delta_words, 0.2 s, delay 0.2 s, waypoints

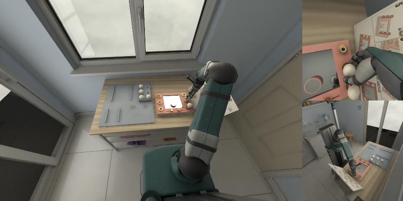R 318 682 566, -46 80 -39, 61 60 51, 43, tips 15 18 124, 24 75 125, 6 76 125. Base. Head -5 52. Camera 1528, 0 79 62, 100 0 0

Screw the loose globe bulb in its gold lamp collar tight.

R left 1 away 1 ccw 28 close 1t501500500i500500500m500500500 B500500500
